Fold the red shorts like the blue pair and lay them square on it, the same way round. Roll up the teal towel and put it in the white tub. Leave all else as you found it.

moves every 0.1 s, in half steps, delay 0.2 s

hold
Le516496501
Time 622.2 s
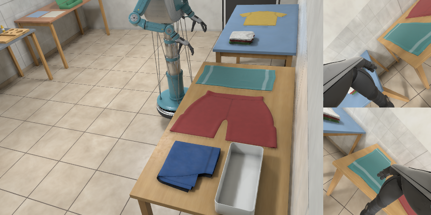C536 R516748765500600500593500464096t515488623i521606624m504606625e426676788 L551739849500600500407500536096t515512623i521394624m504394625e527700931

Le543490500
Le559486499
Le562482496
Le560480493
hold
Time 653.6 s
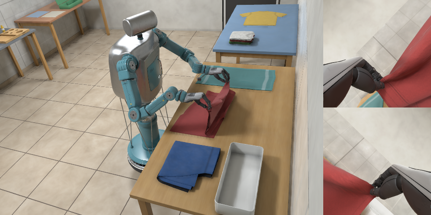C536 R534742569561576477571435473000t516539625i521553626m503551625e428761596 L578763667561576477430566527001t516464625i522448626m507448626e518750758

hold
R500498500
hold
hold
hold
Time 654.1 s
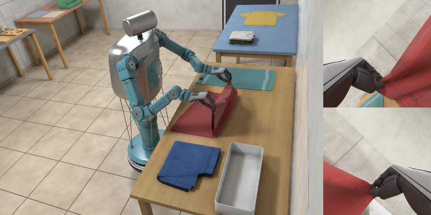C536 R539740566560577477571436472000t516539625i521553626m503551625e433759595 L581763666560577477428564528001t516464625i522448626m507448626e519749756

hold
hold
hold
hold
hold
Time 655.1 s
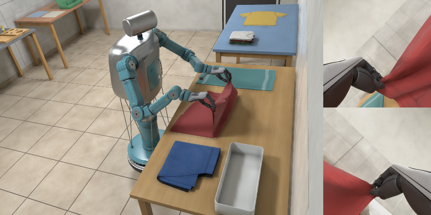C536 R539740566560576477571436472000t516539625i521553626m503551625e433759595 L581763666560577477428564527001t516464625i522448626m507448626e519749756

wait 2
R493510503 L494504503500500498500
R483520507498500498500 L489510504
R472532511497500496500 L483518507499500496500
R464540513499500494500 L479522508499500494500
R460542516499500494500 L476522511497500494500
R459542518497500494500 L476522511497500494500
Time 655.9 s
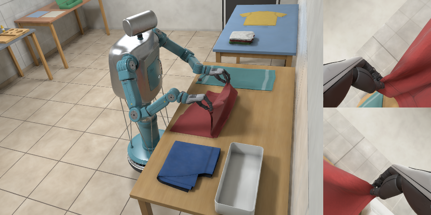C536 R536744568561576476571434473000t516539625i521553626m503551625e429762597 L579765667561576476430565527001t516464625i522448626m507448626e518751757

R459542518497500494500 L478522510499500494500
R458542516 L477520508499500494500
R458540516499500496500 L477518508e488510512
R456540516499500494500 L477516508497500496500e490508512
R455538519497500494500 L479518508497500494500
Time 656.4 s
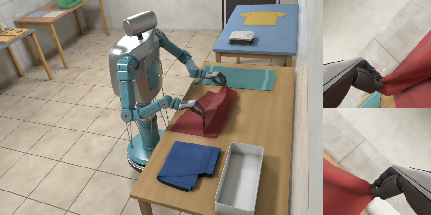C536 R524756573565572475567430474000t516539625i521553626m503551625e414767605 L573771670565572475433570526001t516464625i522448626m507448626e513755761

R455536519497500496500 L479516508497500494500
R455536519499500496500 L479516510499498494500
R454538517499500494500 L479516510499498494500
R454538517499500494500 L477516508499500494500
R455536519497500494500 L477516508497500494500
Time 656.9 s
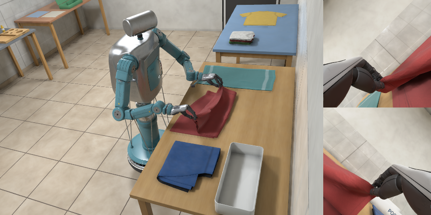C536 R512766578568568474564427476000t516539625i521553626m503551625e398769614 L567775672569568474437573524001t516464625i522448626m507448626e509758764

R455536519497500494500 L478518510497500494500
R454536517497500494500 L478518510499500494500
R454536517499500494500 L476518511499500494500
R454534517499500494500 L476518511497500493500
R462528515499500494500 L479516508e489504508
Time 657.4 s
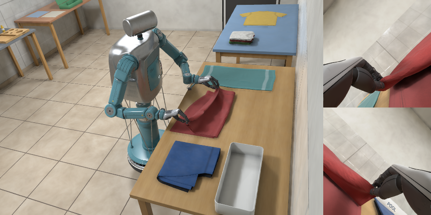C536 R500775583572564472560423478000t516539625i521553627m503551625e385767624 L561779675572564472441577523001t516464625i522448626m507448626e505761767

R474522511497500494500 L485512507499500494500
R487512505 L493506503
hold
hold
hold
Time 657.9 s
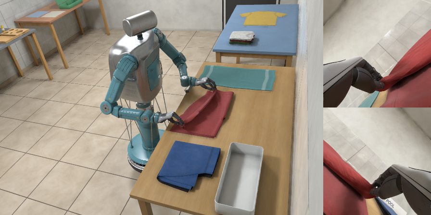C536 R493781586575560471556420479000t516539625i521554627m503551625e377763629 L557782676575560471444580522001t516464625i522448626m507448626e502763769

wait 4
R500500498t503531485i498478490m501492496 Lt503467485i497522490m498510494
Rt500511494i499495496m501505499 Lt501487494i499503498m498497498
Rt499487499i500515500m501519501 Lt500510499i499484500m498481501
R500500500t499478499i500517499m501524500 Lt500519499i500478499m499478499
Rt499474500i500523499m500520500 Lt500523500i499477498m500480499
Rt499484500i500514499m500510499 Lt500515500i500486499m500490499
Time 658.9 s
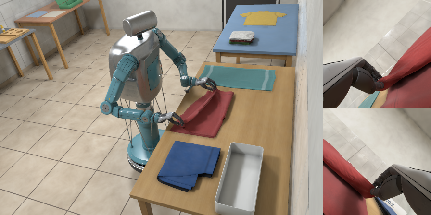C536 R493781585575560471556420479003t516539624i521556626m504558625e377763629 L557782676575560471444580522006t515463624i521444626m504441626e502763768

Rt500495500i500507500m500503500 Lt500505500i500495500m500497500
Li500500501m500501500
Ri500499500 Lt500498500i500501500
Rt500501500m500499500 Li500501500
hold
hold
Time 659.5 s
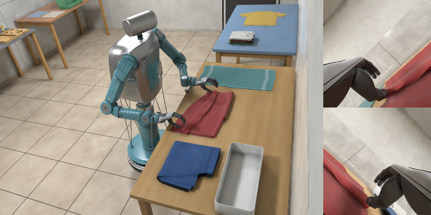C536 R493781585575560471556420479044t515517624i521576625m504576625e377763629 L557782676575560471444580522044t515482624i521424626m504424625e502763768

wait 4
R496500501 L496500503
R489498504500500502500 L489498506500500502500
R477498506503500504500 L479498510501500504500
R467496510503500504500 L472496513501498506500
R461494511501500506500 L466494516501500506500
R461492509501500506500 L465492519503502506500
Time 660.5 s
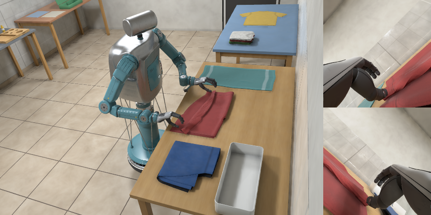C536 R490780586573562472558421478044t515517624i521576625m504576625e375762629 L554782678573562471443579522044t515482624i521424626m504424625e501763770

R463490509503500507500 L466490523504504509500
R467484508504500511500 L470484522507508513500e506484533
R471478506505500513500 L475476521507510515500
R474476505505500513500 L479472520507510515500
R476474504505500513500 L479470520507510515500
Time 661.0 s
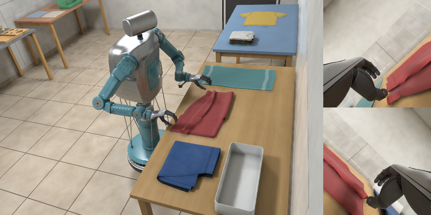C536 R480777589568568474564427476044t515517624i521576625m504576625e366755632 L545779683567569471437573528044t515482624i521424626m504424625e499762777

R478472502504500511500 L479468520507510513500
R482474501504500509500 L483470517504508511500
R486480503503500507500 L488476514503506507500
R492488501 L494486509503504506500
hold
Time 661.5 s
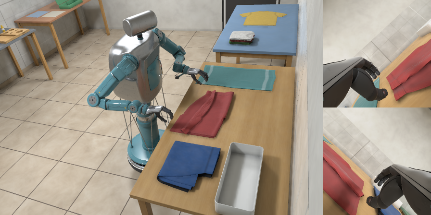C536 R474771590561576477571435473044t515517624i521576625m504576625e359748630 L540771688555578470432563537044t515482624i521424626m504424625e502756785

hold
L500500500
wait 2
L500502500
R500502500e503498506 Le500490500
Re503494507 Le496482501
Re503488506 Le492478501
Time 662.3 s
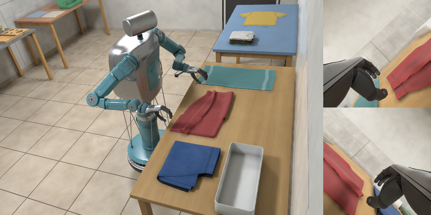C536 R473770590560576477571436473044t515517624i521576625m504576625e358746629 L539770689554579470431561538044t515482624i521424626m504424625e503754787

Re503486504 Le488478502
Re503482504 Le486474501
R500502500e505478503 L500502500e486470501
Re505476503 Le486466499
Re505474503 Le484466499
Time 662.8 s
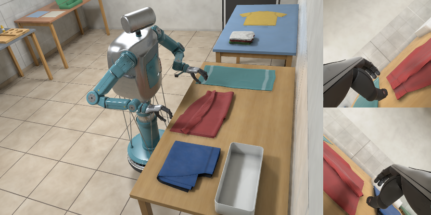C536 R473770590560576477571436473044t515517624i521576625m504576625e359743631 L539770689554579470431561538044t515482624i521424626m504424625e501748787

Re504474501 Le483466497
Re506474501 Le485466497
Re506472501 Le487466494
R500500500e506472501 Le487466494
Re508472500 Le486468492
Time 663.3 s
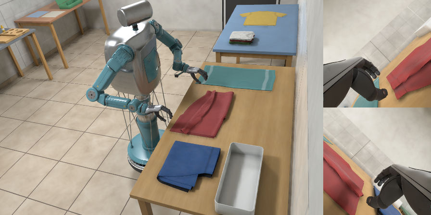C536 R473770590560576477571435473044t515517624i521576625m504576625e361737631 L539770689554579470431561538044t515482624i521424626m504424625e497739787

R500500500e508472500 L500500500e486468492
Re508474500 Le488470492
Re506478501 Le489476494
R500498500e506482501 L500500500e493480493
Re504486501 L500498500e497484496
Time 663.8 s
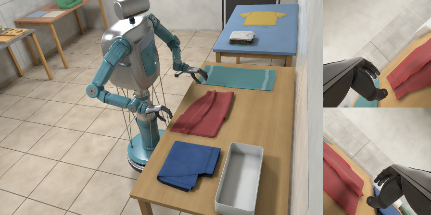C536 R473770590560576477571435473044t515517624i521576625m504576625e363730631 L539770689554579470431561538044t515482624i521424626m504424625e493731785

Re502490502 Le497488496
L500498500
hold
hold
hold
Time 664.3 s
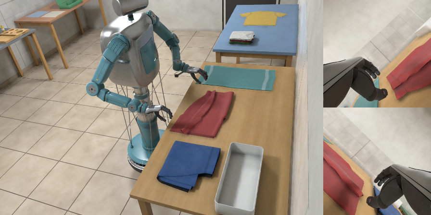C536 R473770590560576477571436473044t515517624i521576625m504576625e364726631 L539770689554579470431561538044t515482624i521424626m504424625e492727784

hold
R517498503503502506500t500495500i500506500m500506500 L506500491503500504500t500506500i500495500m500495500
R536498506506504511500t500489500i500512500m500511500 L512500479506502509500t500511500i500489500m500489500
R559500509508506519500t500484500i500516500m500516500e557540522 L520498466509502517500t500516500i500485500m500484500
R576500512510508522500t500485500i500515500m500515500e581552530 L525500459512502522500t500516500i500485500m500485500
R583500517513508526500e597552520 L528502454515504526500
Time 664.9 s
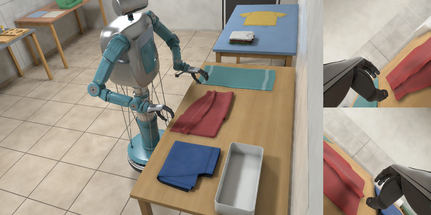C536 R477770591557579478573439470053t515513624i521581625m504581625e366729632 L540770687551581472429559540053t515487624i521419626m504419625e493727782

R582502515513508528500e600542500 L526502454515504528500
R578500512513508528500e598530478 L524502455515504528500
R571502511513510528500e598522471 L523504459515504528500
R563504511513510528500e594514470 L522506463515504528500
R555506510514508530500e592504468 L520508468515502526500
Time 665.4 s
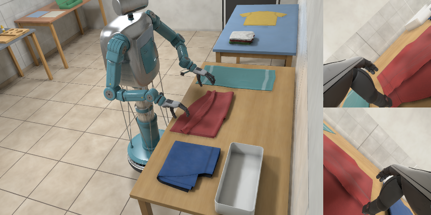C536 R495771594538591483582458460082t515498624i521596625m504596625e391740633 L546771677533592481421538547083t515503624i521404626m504405625e504723769

R544506508514508530500e586498472 L517508470515502526500
R538508509513508528500e580492473 L513510471515504528500
R537518511515508528500e574488470 L511518471515504526500
R534528510515506528500e573486476 L513526471515502524500
R530538509517504527500e569482479 L511536473517502523500
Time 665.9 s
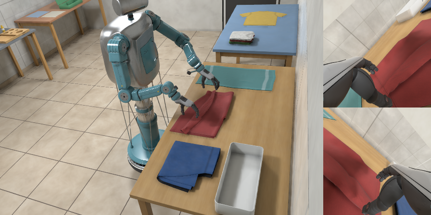C536 R510773597509599495585489449083t515498624i521596625m504596625e414741626 L550774668507600496416508554084t515503624i521404626m504404625e512717754

R526544507517504525500e561478476 L510538476515502524500
R517540503514504520500e548482483 L507534484512500518500
R508530500509504515500e531488494 L503526493508500513500
R502516502505502507500 L502514500505500507500
hold
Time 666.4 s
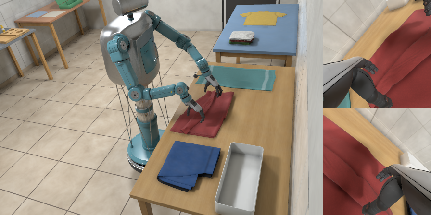C536 R516782599487599508582515445083t515498624i521596625m504596625e431737619 L552782662487599508418485555084t515503624i521404626m504404625e512712737

R500500500500500500500
R500500500
hold
R500502500 L500502500
R500506500 L500506500
R500508500 L500508500
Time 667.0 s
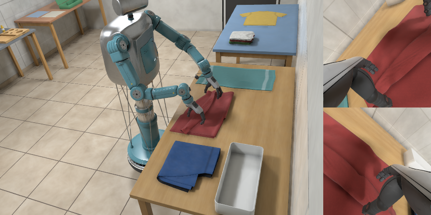C536 R516785600483598512581521445083t515498624i521596625m504596625e433736619 L552784662483598512419479555084t515503624i521404626m504404625e511712734

R500510500 L500510500
R500510500 L500510500
R498510500 L500510500
R498506500 L500506500
R500502500
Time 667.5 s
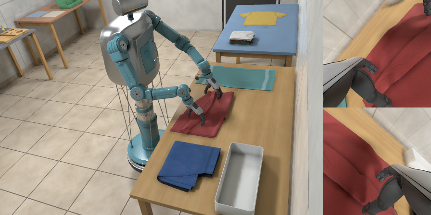C536 R516786600483598512581521445083t515498624i521596625m504596625e433736620 L552786662483598512419479555084t515503624i521404626m504404625e510712733

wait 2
L500500500
R500500500
R496500503 L496500503
R491500506 L493500505
R483500509 L487500508
R480500512 L484500511
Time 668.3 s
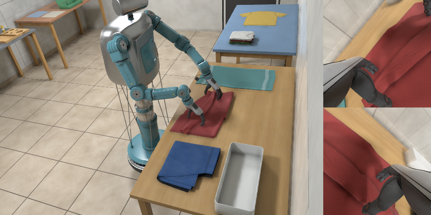C536 R516788600483598512581521445083t515498624i521596625m504596625e433736620 L552787662483598512419479555084t515503624i521404626m504404625e510713733

R478502514 L482502512
R480500514 L484502511
R480502514 L483500509
R480500514 L484500511
R478500514 L484500511
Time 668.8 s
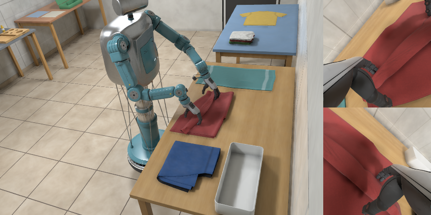C536 R511788603483598512581521445083t515498624i521596625m504596625e427738621 L548788665483598512419479555084t515503624i521404626m504404625e510715738

R478500514 L482500512
R478502514 L482502512
R478502514 L484502511
R480500514 L484500511
R480500514 L484500511
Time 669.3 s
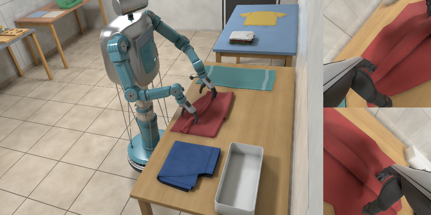C536 R506788607483598512581521445083t515498624i521596625m504596625e422740623 L543788668483598512419479555084t515503624i521404626m504404625e510717743

R484500511 L485500509
R487502508 L491500506
hold
R498500500
L500500500
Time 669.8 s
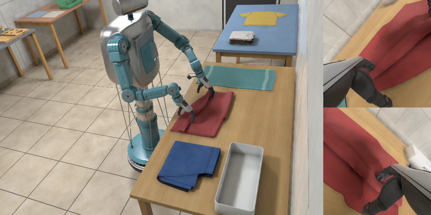C536 R501788610483598512581521445083t515498624i521596625m504596625e417741625 L540788670483598512419479554084t515503624i521404626m504404625e510718747

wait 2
R495500505 L496500503
R487500508 L491500506
R480500514 L485500509
R475500517 L482500512
R473500517 L482502514
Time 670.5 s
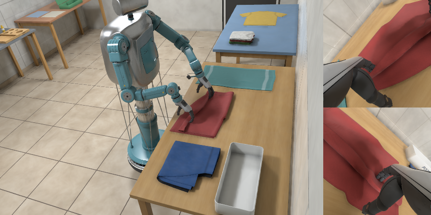C536 R500788611483598512581521445083t515498624i521596625m504596625e416741625 L539788671483598512419479555084t515503624i521404626m504404625e510718748

R473500517 L482502514e501500518
R473502517 L482500512
R475502517 L482498512
R475500517 L482500512
R473500517 L482500512
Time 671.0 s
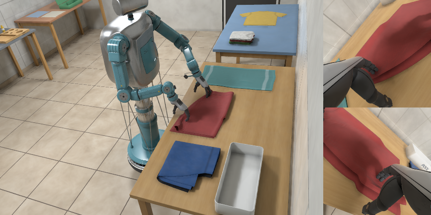C536 R493788616483598512581521445083t515498624i521596625m504596625e408742628 L534788674483598512419480555084t515503624i521404626m504404625e509719752

R473500517 L482500512
R473500517 L480500512
R473500517 L480500514
R473500517 L482500514
R473502519m500499500 L482500512
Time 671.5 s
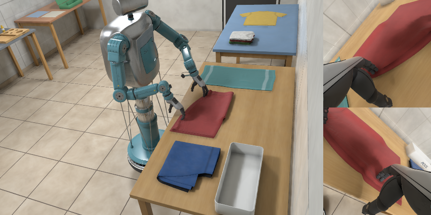C536 R486788620483598512581521445083t515498624i521596625m504597625e401742631 L529788677483598512419479555084t515503624i521404626m504404625e508720756

R473502519 L482502512
R478500514 L485502509
R485500509 L489500506
R493500505 L494500503
R498500502
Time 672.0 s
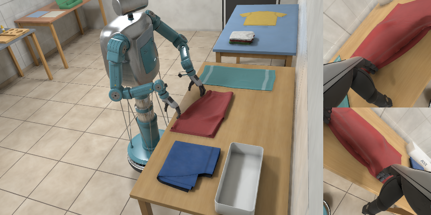C536 R479788625483598512581521445083t515498624i521597625m504596625e394741633 L524788680483598512419479555084t515503624i521404626m504404625e507722760

L500500500
hold
hold
R500490498500498500500 L502494500498502498500
R499478496500496500500 L502490500
R499470486500494500500 L502488500498504498500
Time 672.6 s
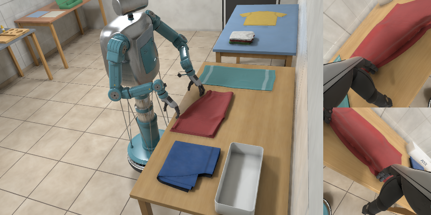C536 R478788626483598512581521445083t515498624i521596625m504596625e394741634 L524788681483598512419479554084t515503624i521404626m504404625e507722761

R497468474500494500500 L502490500498504498500
R499476462500492500500 L502490500497504496500
R500488455500492500500 L502490500
R503498453500492500500 L502490500500502498500
R505500452500494500500 L504488499498504498500
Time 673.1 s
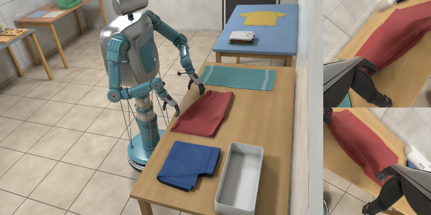C536 R478781619482598511584521450083t515498624i521596625m504596625e394740629 L524785681486599510420483558084t515503624i521404626m504404625e507721763

R507500450500494500500 L502488500497504496500
R507500452500494500500 L502488500497504496500
R507502452500494500500 L502490500
R507502450500496500500 L504490499498502498500
R507502452500494500500 L502488498497504496500
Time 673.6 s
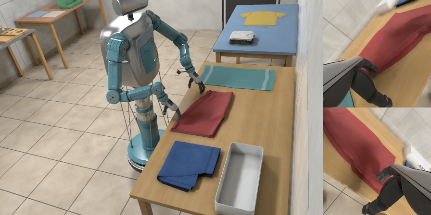C536 R479781608482598510587521455083t515498624i521596625m504596625e395738620 L525782680488599509422485560084t515503624i521404626m504404625e508720764

R507504452500492500500 L502488498
R505516460 L502490500498504498500
R503528471 L502490500498504498500e509490506
R501530484 L502488500497504496500
R501526494 L502488500
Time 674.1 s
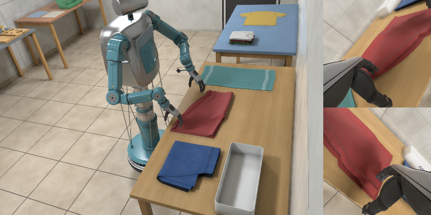C536 R480784595481598509589521460083t515498624i521596625m504596625e397735612 L526779680491599507423488563084t515503624i521404626m504404625e509719765

R496516501 L502488500498502498500
R489506504 L502488500498504498500
R479500508 L502490500497504496500
R474498511 L502490500
R472500511 L502490500500502498500
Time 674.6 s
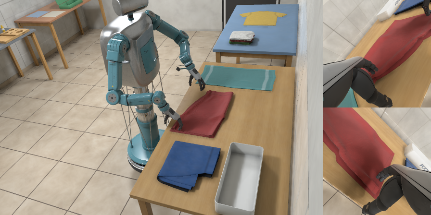C536 R479788594481598509589521459083t515498624i521596625m504596625e396736613 L526776680493600505425492566084t515503624i521404626m504404625e510717767

R474500511500498500500 L504488499497504496500
R474500511 L502488500497504496500
R472500511 L502490500498504498500
R471500509 L502490500498504498500
R473500509 L502490500
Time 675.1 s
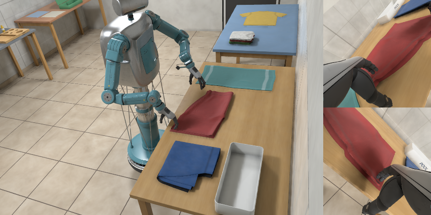C536 R473788596481598509589521460083t515498624i521596625m504596625e389734615 L527773680496600503427495568084t515503624i521404626m504404625e511716768

R474500511 L502488498497502496500
R474500511 L502488498497504496500
R472502511 L502490500
R474500511 L502490502500504498500
R479500508 L502488500497504496500
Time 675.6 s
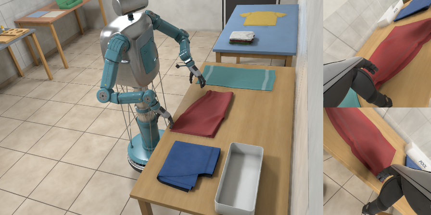C536 R465788599481598509589521460083t515498624i521596625m504596625e381732617 L528770679498600501429498570084t515503624i521404626m504404625e511715769

R485500505 L502490500
R491502504 L502494500
hold
R500500500
hold
